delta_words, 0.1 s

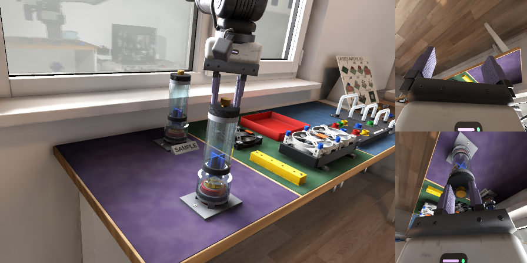R 67 127 525, 0 100 0, -100 0 9, 30. L 364 77 195, 0 100 0, -100 0 10, 94. Base. Camera 360, 4 36 93, 99 -10 0

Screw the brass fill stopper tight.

R ccw 1 B500500500
